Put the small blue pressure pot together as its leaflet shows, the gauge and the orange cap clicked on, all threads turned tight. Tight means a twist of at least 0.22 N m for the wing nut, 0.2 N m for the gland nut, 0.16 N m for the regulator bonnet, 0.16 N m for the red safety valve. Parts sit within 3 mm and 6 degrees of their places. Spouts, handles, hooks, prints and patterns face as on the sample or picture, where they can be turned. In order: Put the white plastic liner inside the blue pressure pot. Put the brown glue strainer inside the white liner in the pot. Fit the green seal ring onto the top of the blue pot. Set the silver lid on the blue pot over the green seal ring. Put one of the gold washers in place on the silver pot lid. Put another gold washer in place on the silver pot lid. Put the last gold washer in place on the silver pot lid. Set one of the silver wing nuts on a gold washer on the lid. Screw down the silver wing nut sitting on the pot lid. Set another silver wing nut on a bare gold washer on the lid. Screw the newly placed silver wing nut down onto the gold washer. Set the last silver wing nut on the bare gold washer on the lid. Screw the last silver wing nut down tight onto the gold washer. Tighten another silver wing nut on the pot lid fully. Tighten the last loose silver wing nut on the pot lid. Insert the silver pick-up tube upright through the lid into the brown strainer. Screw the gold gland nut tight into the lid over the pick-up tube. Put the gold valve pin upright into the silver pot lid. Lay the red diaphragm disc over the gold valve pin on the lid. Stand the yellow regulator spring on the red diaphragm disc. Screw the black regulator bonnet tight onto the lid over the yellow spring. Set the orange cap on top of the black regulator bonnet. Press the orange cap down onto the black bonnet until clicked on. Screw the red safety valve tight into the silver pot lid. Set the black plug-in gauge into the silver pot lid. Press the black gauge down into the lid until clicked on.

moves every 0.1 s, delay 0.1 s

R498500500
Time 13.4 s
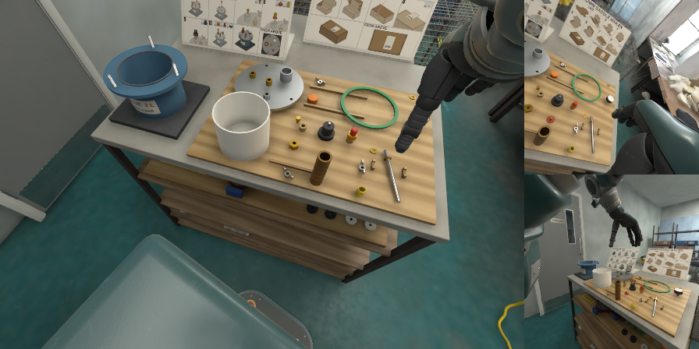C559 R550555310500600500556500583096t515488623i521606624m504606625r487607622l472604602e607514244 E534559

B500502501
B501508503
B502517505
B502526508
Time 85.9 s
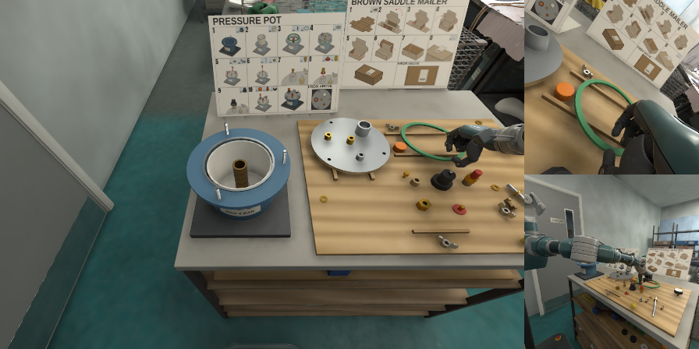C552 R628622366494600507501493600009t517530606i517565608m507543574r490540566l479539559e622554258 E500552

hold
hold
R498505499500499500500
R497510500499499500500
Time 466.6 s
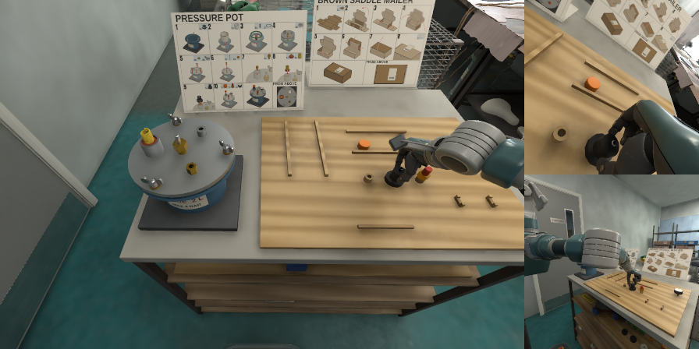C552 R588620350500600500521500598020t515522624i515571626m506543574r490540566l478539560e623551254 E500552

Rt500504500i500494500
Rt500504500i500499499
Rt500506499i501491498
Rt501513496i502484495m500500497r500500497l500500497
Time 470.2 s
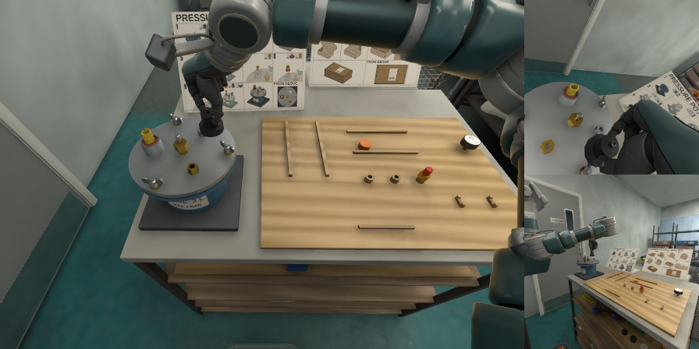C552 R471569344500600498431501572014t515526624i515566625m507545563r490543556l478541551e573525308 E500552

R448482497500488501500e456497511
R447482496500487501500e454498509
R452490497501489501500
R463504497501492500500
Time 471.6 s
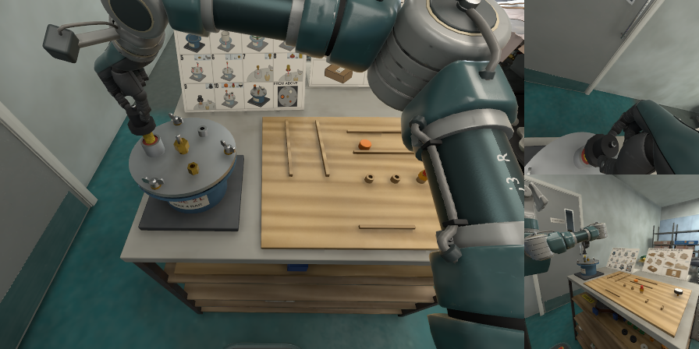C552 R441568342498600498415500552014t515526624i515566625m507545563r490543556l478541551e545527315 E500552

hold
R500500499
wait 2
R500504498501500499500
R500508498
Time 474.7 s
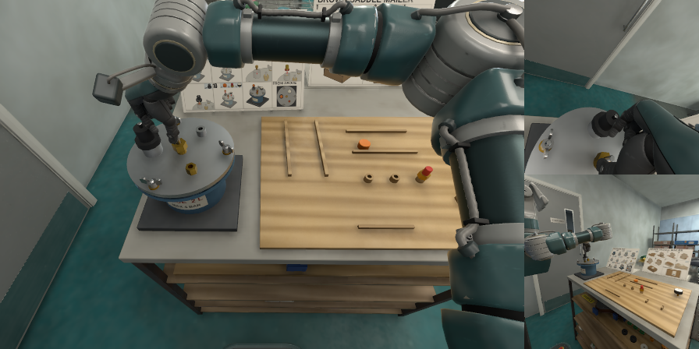C552 R451576336500600500415500553024t515518624i515570624m507544567r490542557l478540552e554529315 E500552

R484502495i501511501m500500506r500497504e487496501
R483502501i500512501r500498504l500500502e487497501
R486502507i499514501e487502502
R490501512i499512500l500500502
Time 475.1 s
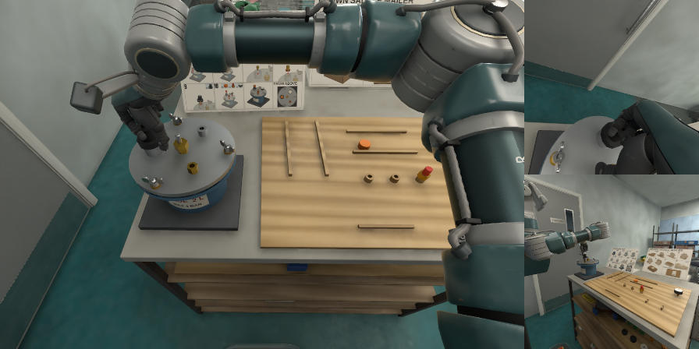C552 R446577334500600500415501552026t515516624i517572625m507544573r490539562l478539556e550528316 E500552

R496500514i498508500r500501501
R501499514i498504500r500501501l501500502
R505499511i499500500r500501501
R509499507i500494500
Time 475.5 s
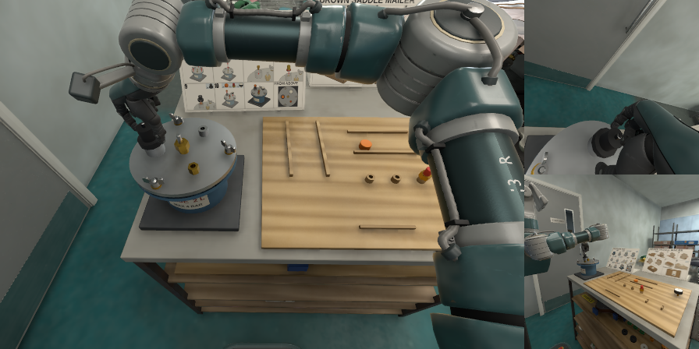C552 R444577339501600499415501552033t515516624i515585625m507544574r490540565l478539558e548530316 E500552

R512499503i500493500r500500501l500500501
R513500498i500493500
R513500493i501491500
R510500487i501490500
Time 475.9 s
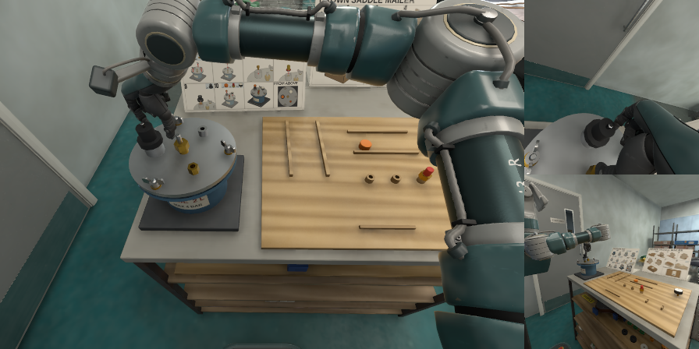C552 R449577342500600500415501552033t515516624i514584625m507544574r490540566l479539559e553531315 E500552

R505500483i502488500
R498500480i503488500
R490500480i503492500
R485501485e489496501
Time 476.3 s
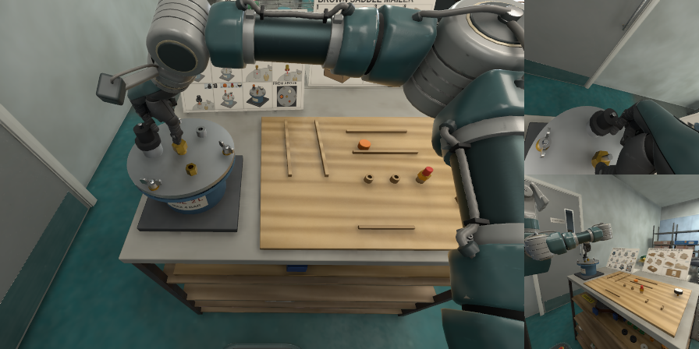C552 R451577336500600500415500553026t515516624i515571625m507544574r490540566l479539559e554529315 E500552

R484502494i501503501
R485502500i500505501
R487501505i500507501
R490500510i499509500
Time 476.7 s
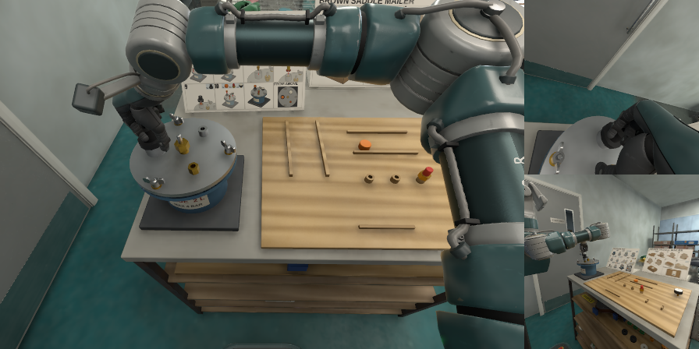C552 R446578334501600500415501552024t515516624i517568625m507544574r490540566l479539559e551529316 E500552

R494500514i498511500
R500500516i498511500
R507500516i497509500
R512500512
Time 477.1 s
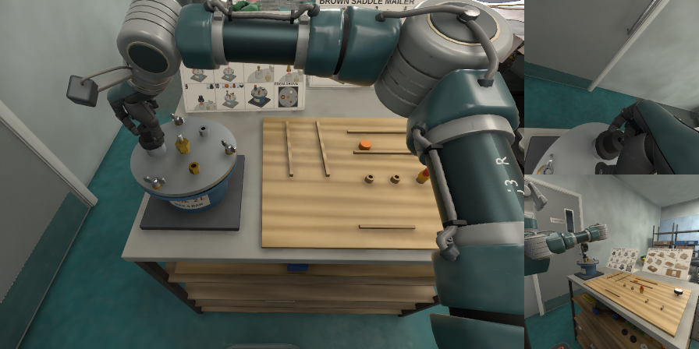C552 R444578339501600499414501552030t515516624i517579625m507544574r490540566l479539559e548531317 E500552

R514499505i498499500
R514499498i498497500
R512499493i499495500
R510500489i501493501e511496497
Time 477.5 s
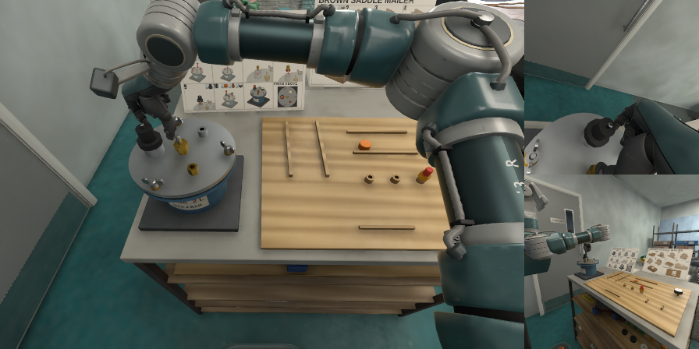C552 R450578341500600500415501552033t515516624i513585625m507544574r490540566l479539559e554531315 E500552

R505500485i502491501
R499499481i502488500
R491500480i503489500
R485501482i502495500
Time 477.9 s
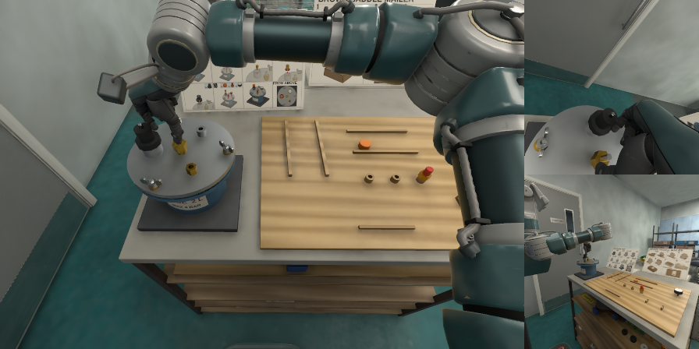C552 R452577337500600500416500554028t515516624i514574625m507544574r490540566l479539559e555529314 E500552

R482502491i502501500
R482502499i501505500
R486501506i500507501
R489500510i499509501
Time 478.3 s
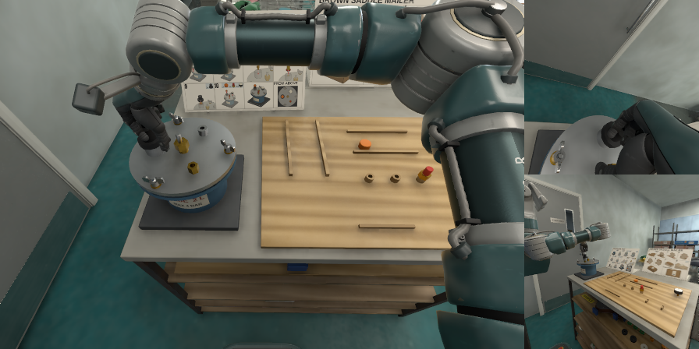C552 R446577334501600500415501552025t515516624i517569624m507544574r490540566l479539559e550529316 E500552

R494500513i498510501
R498500515i498510500
R501500512i497508500
Ri497503500
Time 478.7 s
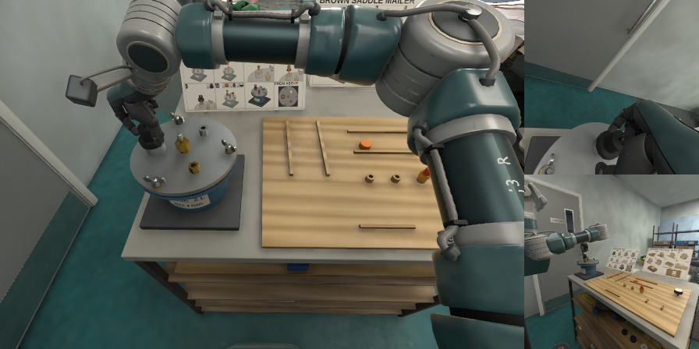C552 R444577339501600499414501552030t515516624i517579626m507544574r490540566l479539559e548530317 E500552

Ri498500500
R500499498i499498500
Ri500497500
Ri500495500
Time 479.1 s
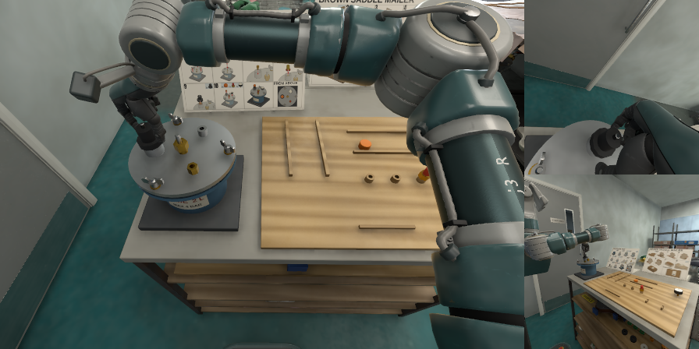C552 R444578339501600499415501552032t515516624i514583625m507544574r490540566l479539559e548530316 E500552

Ri501494500
Ri501494500
R502499501i501493500
R507500505
R512500506i501492499
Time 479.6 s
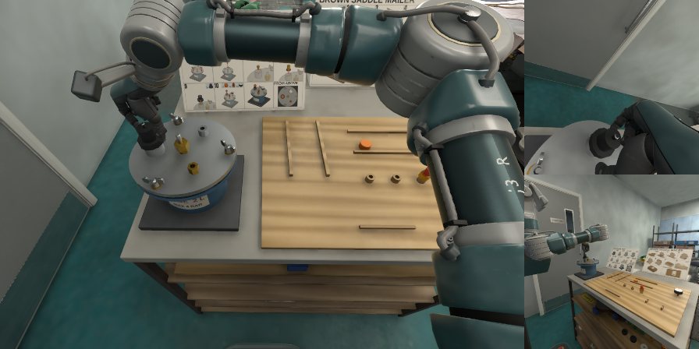C552 R444577340501600500415501552031t515516624i515581626m507544574r490540566l479539559e548530316 E500552

R515500503
R516500497i501490499e514498498
R514499490i501488499
R509499485i502488499
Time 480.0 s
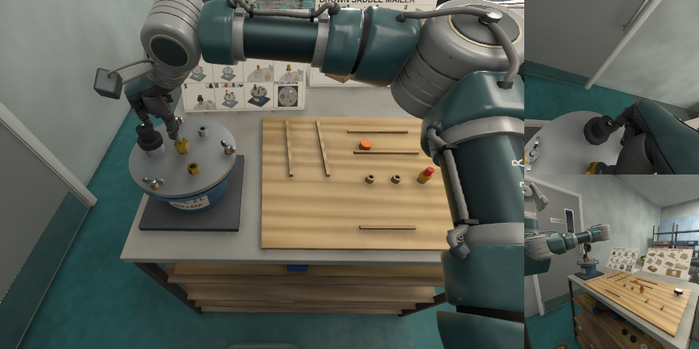C552 R451578341501600500415501553031t515516624i513580625m507544574r490540566l479539559e554530315 E500552

R503500482i502489499
R496500483i501497500
R490501486i501501501
R487501490i500505501
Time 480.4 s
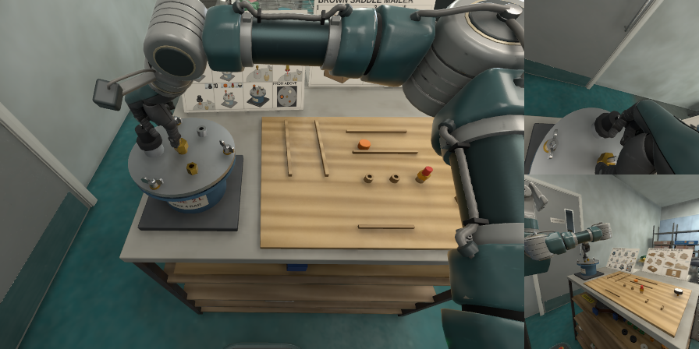C552 R450577335500600500415500553024t515516624i516568624m507544574r490540566l479539559e554529315 E500552

R485501495i500508501
R485501501i499509501
R486501507i499511501
R490501512i499513501
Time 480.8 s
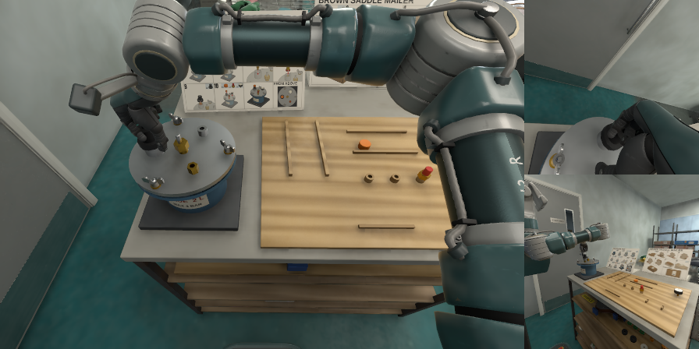C552 R445578335501600500415501552025t515516624i517570625m507544574r490540566l479539559e549530316 E500552

R495501516i498513501
R502500517i498511501
R508500514i497505500
R511500508e509499499
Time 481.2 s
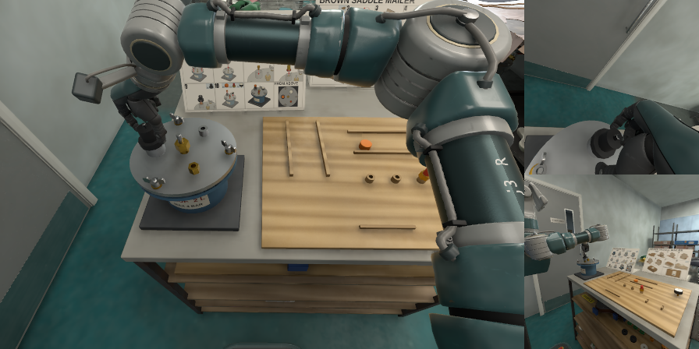C552 R445578341501600499415501552032t515516624i515584626m507544574r490540566l479539559e549531316 E500552

R513499502i500496500
R513499497i501494500
R512500492i501492500
R509500487i502489499
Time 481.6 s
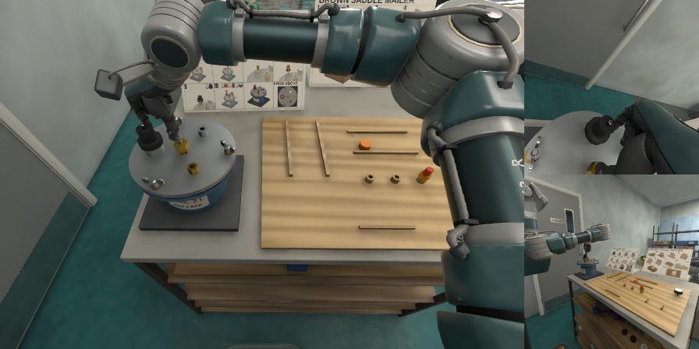C552 R450578341500600500415501553033t515516624i513586626m507544574r490540566l479539559e553531315 E500552

R504499483i503488499
R496499480i503488499
R489500480i503492500
R485501487i502499501
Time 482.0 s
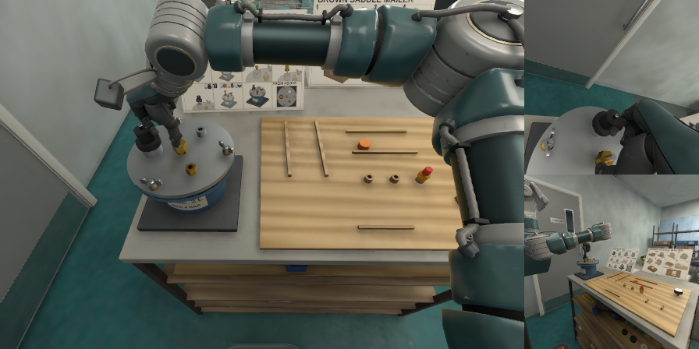C552 R451578336500600500415500553026t515516624i515571624m507544574r490540566l479539559e555530315 E500552

R483502495i501503501
R483500498i500505501
R480497498i499508501
R481495502i499508501
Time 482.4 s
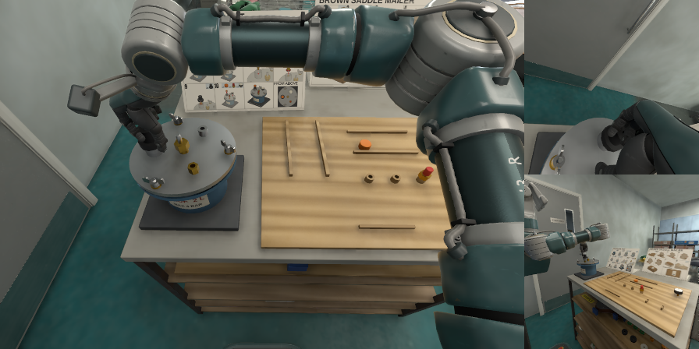C552 R445578334501600500415501552026t515516624i516572625m507544574r490540566l479539559e550529316 E500552

R486497510i499504500
R494501516e493502501
R501505519
R504504515500495500500
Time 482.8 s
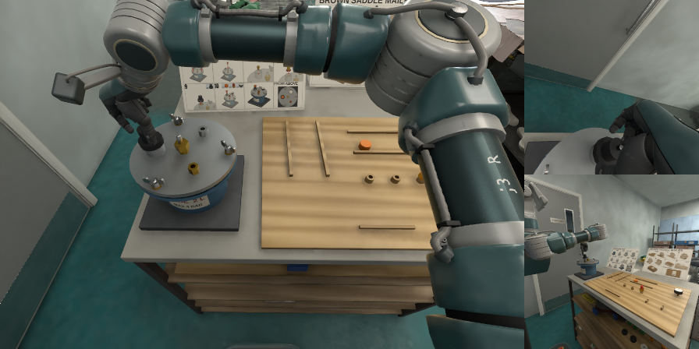C552 R441578340501600499415501552029t515516624i515577625m507544574r490540566l479539559e545530316 E500552

R502502506500485500500
R500500500501475500500
R499500499501469500500
R500501499500469500500
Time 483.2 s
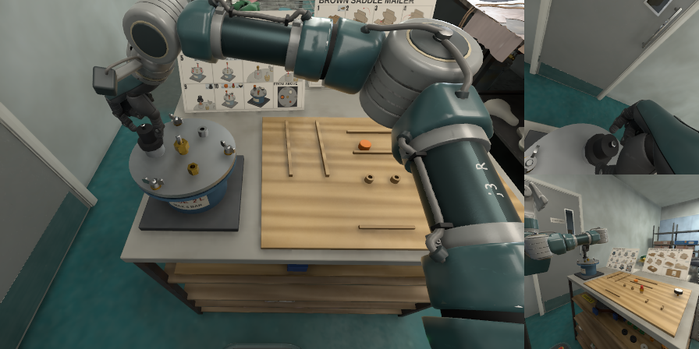C552 R441578342501600500402501522029t515516624i515577625m507544574r490540566l479539559e544538318 E500552

R499501499500474500500
R499500499500482500500
hold
R500499498500498500500
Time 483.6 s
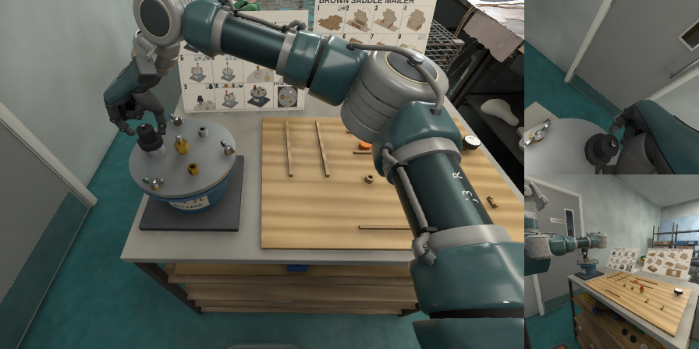C552 R441578342501600499400501495029t515516624i515577625m507544574r490540566l479539559e542543318 E500552

hold
R500500499
R499500499500494500500t501505500i500495500
R499500499500483500500e487505500
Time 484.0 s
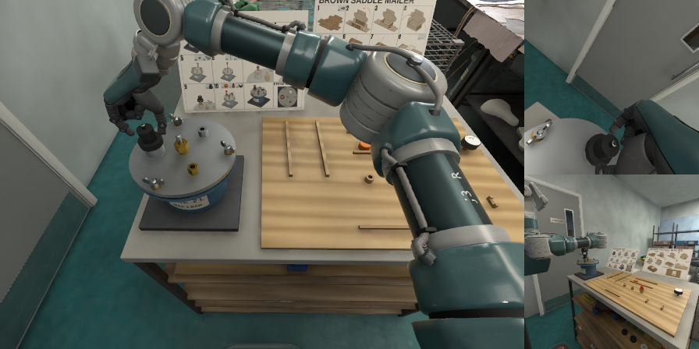C552 R441578342501600499400501490028t515517624i515577625m507544574r490540566l479539559e540544318 E500552

R499500499500476500500t500505500i500495500
R499500499500474500500t500504500i500495500e476502499
R499500498500479500500i500495500
Rt500503500i500495500
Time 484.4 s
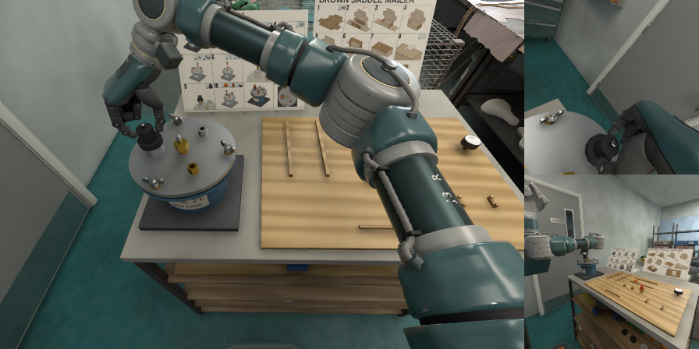C552 R441578342501600499408500460020t515522624i515571625m507544574r490540566l479539559e534545318 E500552

R500500498500497500500t500503500i500495500
Rt500499500i500495500
R500500499500508500500t500504499i500494498
R500500500501523499500t501514496i502485495m500500498r500500497l500500498e521493501
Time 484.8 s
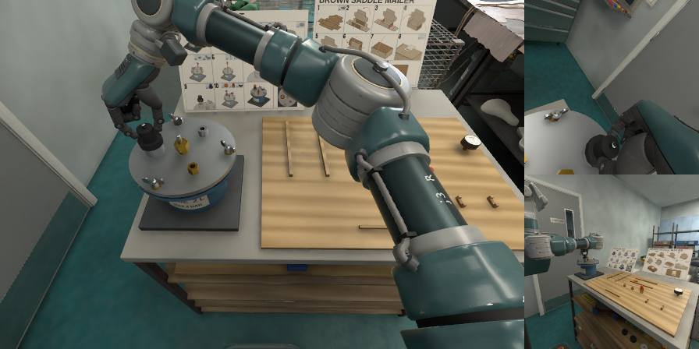C552 R441578341500600499410500456018t515523624i515567626m507544574r490540566l479539559e532545318 E500552

R501499500501535499500t502525493i503478492m500500497l501500497
R501498499501542500500m500500497r500500497
R501498499500545501500t503525492i504476491m500500497r500500497l501501498e523471496
R501498499500546501500m500500497r500500497l501500498
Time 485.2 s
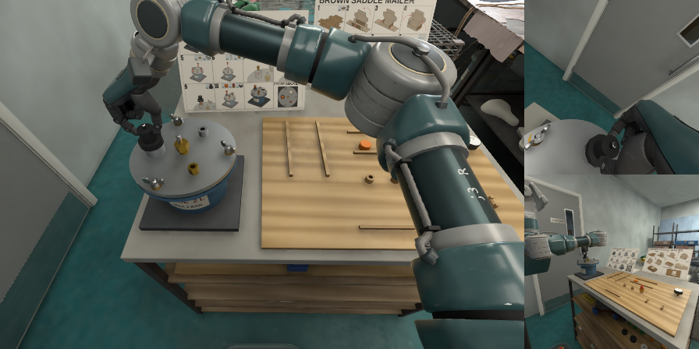C552 R441579342502600499400502508014t514526624i515566625m507544571r490540563l479539557e542540318 E500552

R501498499500545500500t504524493m500500497r500500497l500500498
R500498499501545500500t504523493m500500497r500500497l500500498
R500499499501545500500
R500499499501547500500m500500497r500501497l500501498
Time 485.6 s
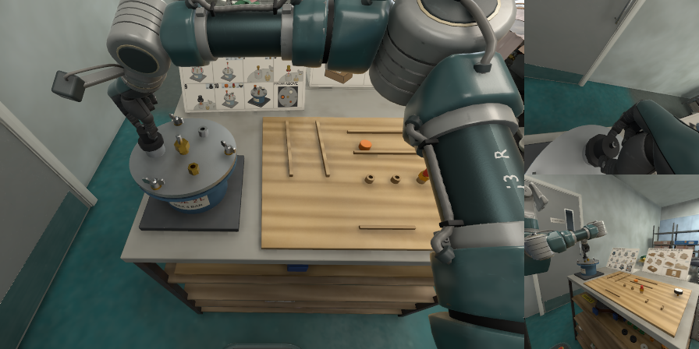C552 R441579342501600499433501574014t514526624i515566625m507544567r490540559l479540554e541522314 E500552

R500499499500550500500e466497497
R501499499501551500500m500500497l500501498e462522504
R502499500501552499500e458524501
R502499499501546499500t508523493m500501498r499501499l500501499
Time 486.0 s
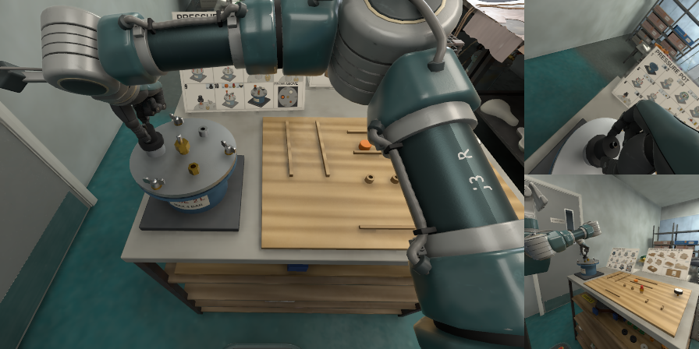C552 R441579342500600500491500600013t510527623i515566625m507544564r490541557l478541552e531524314 E500552

R502499498501537499500
R502499498500524500500t513524492r500501499
R502499498500510500500
Rt516524492r500502499
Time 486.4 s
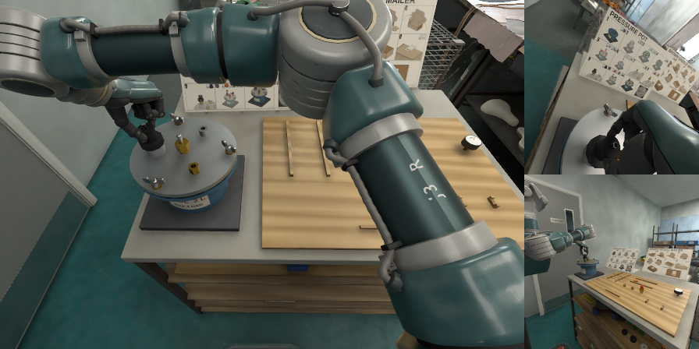C552 R441578342500600501536499593013t506527623i516565625m507545562r490542556l478542551e517527311 E500552

R502499497
Rt515522494i502479493
Rt507510498i500490497r500499500
Rt500499500i499500500
Ri500501500
Rt500498500i500501500
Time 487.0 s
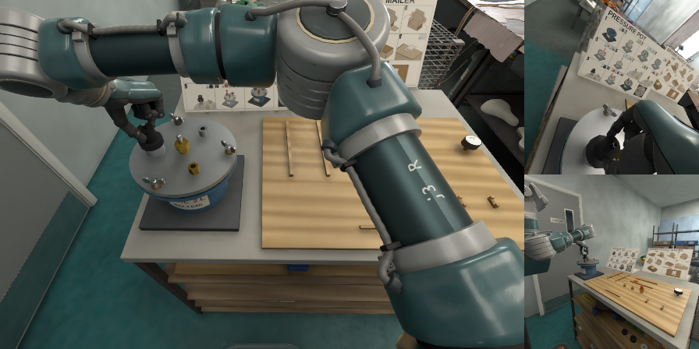C552 R441578342500600501536499593015t506526623i516566625m507545562r490542556l478542551e517526311 E500552

Rt500498500i500501500
Rt500496500i500502500
Rt504493501i500508500m500499505r500499502l501498502
Rt506494501i499508500m500499506r500498506l500499503
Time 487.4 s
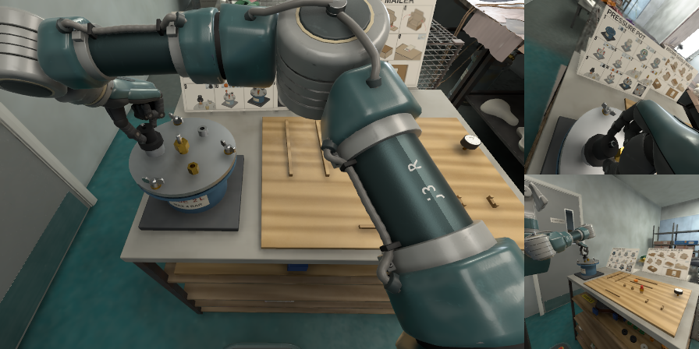C552 R442578342500600501537499593020t506523623i516570625m507545563r490542556l478542551e516526311 E500552

Rt506496501i499505500m499500506r500499505l500498506
Rt504498501m499500506
Rt503499500m500500505r500500502l500500503
Rt502500500m500499504r500500502l501500502
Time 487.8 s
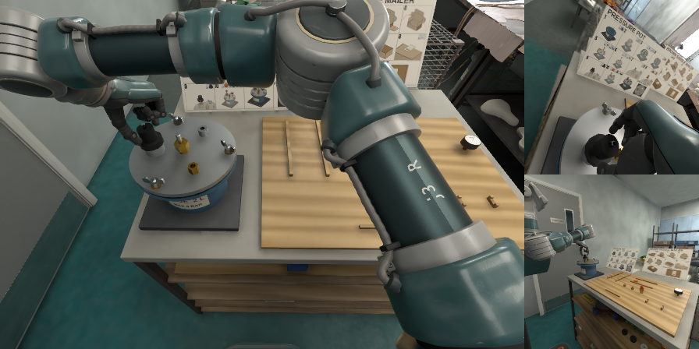C552 R441578342500600501537499593028t513517624i515576625m506544570r490541561l478539557e516527311 E500552

Rr500500502
Rm500500501r500500502
Rt501499500i500501500r500500502l500500501
R501493499r500500502
R501485499t500499500
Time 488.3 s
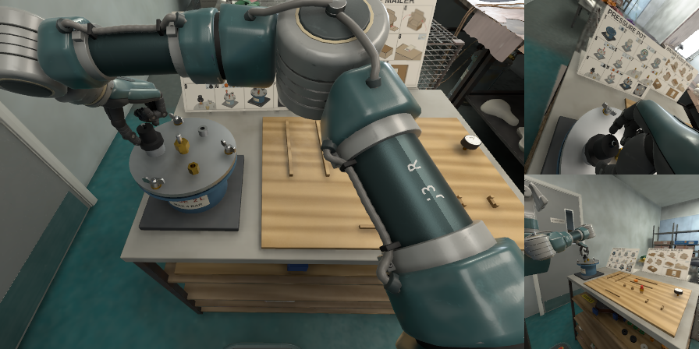C552 R441578342500600501537499593028t515517624i515576625m506544574r490540565l479539559e516526311 E500552

R510481502500497500500
R524483505500492500500
R538493509500488500500e548494509
R547506512500485500500e559500509
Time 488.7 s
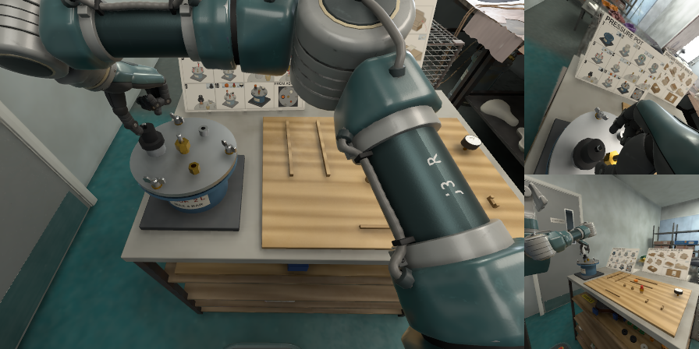C552 R448571344500600501529499596029t515516624i515577625m506544574r490540565l479539559e529523313 E500552

R551515513500484500500
R551517513500484500500
R550517512500483500500
R549516512500483500500e561516493
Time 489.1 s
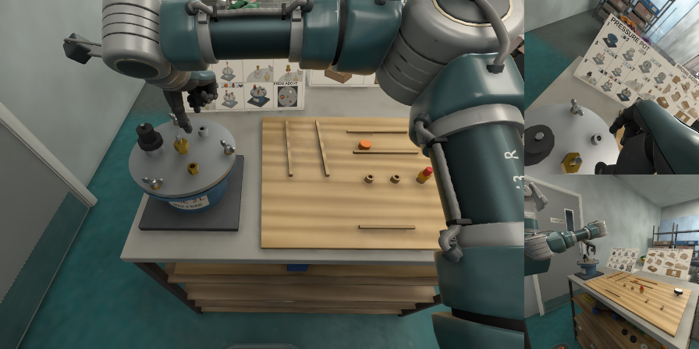C552 R470577350500600501505499600029t515516624i515577625m506544574r490540565l479539559e556528314 E500552

R550516512500484500500e558516488
R550516513500484500500e558517483
R549517513500483500500e553518480
R549516513500483500500e549518477
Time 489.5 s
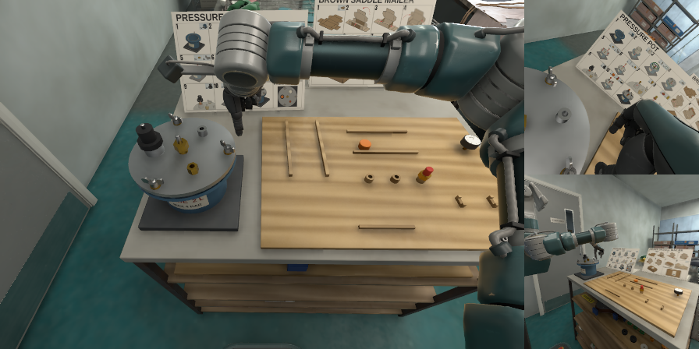C552 R489584356500600500483500599029t515516624i515577625m506544574r490540565l479539559e575533310 E500552

R549516513500484499500e545518475
R549516513500484499500e540518474
R549516513500483500500e533516475
R549516513500483500500e529514475
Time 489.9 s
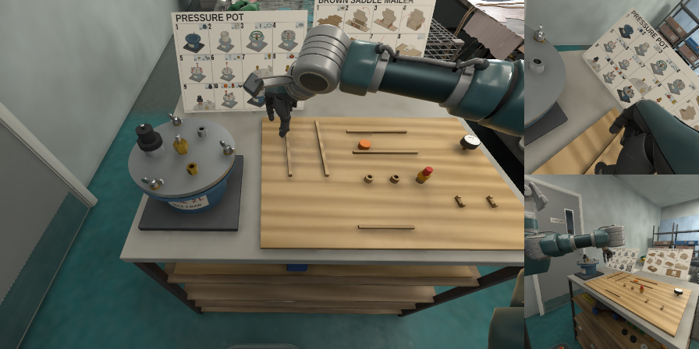C552 R510591362500600500459500591029t515516624i515577625m506544574r490540565l479539559e594541299 E500552

R550516513501484500500
R549515513501484500500
R549515513500483499500
R549516513500483499500
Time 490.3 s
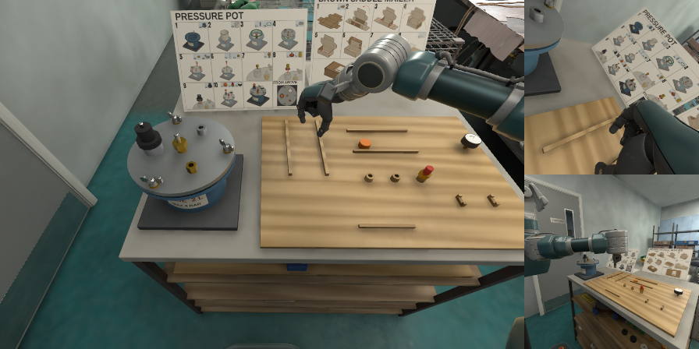C552 R532597368499600500438500579029t515516624i515577625m506544574r490540565l479539559e605546289 E500552

R550516513500483499500
R550516513500483499500e500514499
R549516513501483500500e496511504
R548516513501483499500
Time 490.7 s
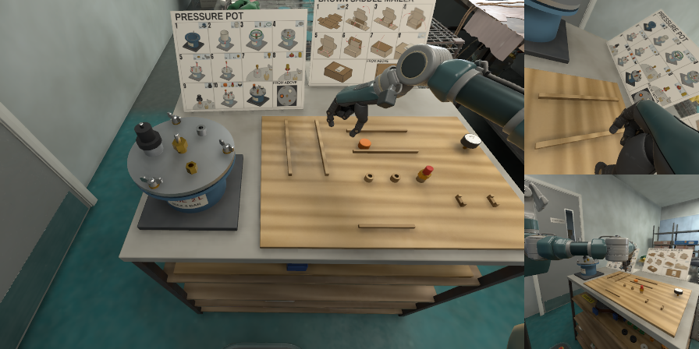C552 R554605375500600499421500561029t515516624i515577625m506544574r490540565l479539559e607553287 E500552

R543518511500484499500
R535520508500487499500
R521519505501492499500
R508515501
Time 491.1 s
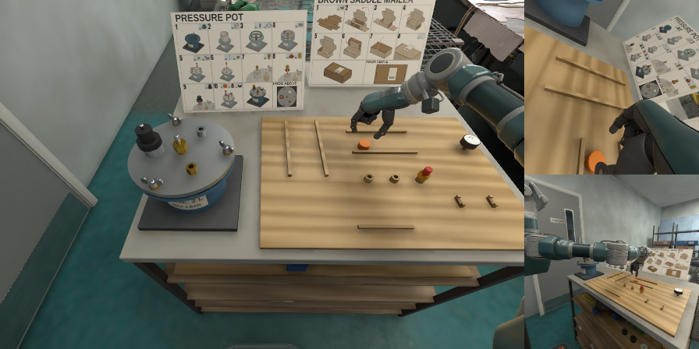C552 R574615380499600499408500540029t515516624i515577625m506544574r490540565l479539559e601560292 E500552

R501510499
hold
hold
hold
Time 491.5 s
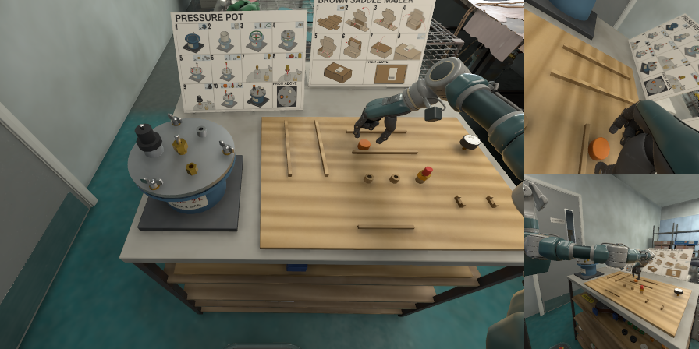C552 R575618381500600500408500539029t515516624i515577625m506544574r490540565l479539559e601561293 E500552

hold
hold
R498498498
hold
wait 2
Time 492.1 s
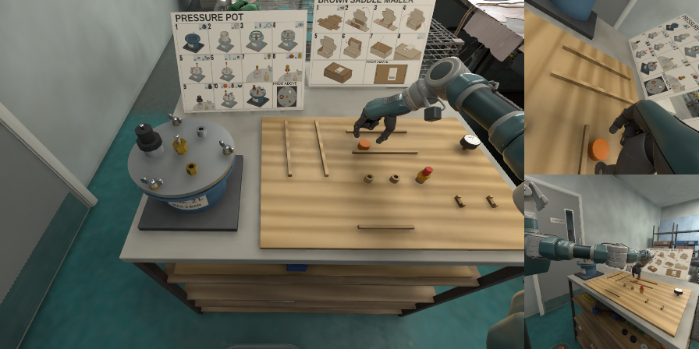C552 R575618381500600500408500539029t515516624i515577625m506544574r490540565l479539559e601561293 E500552

R498507499499500500500
R498514499
R498516500
R499512500
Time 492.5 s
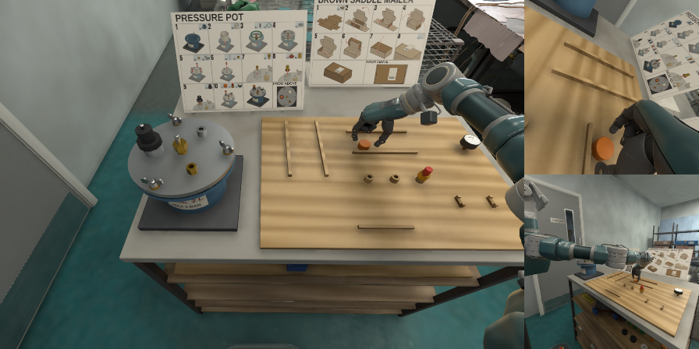C552 R575622381500600499408500539029t515516624i515577625m506544574r490540565l479539559e600562294 E500552

R498507499
hold
hold
R499499498500500500500
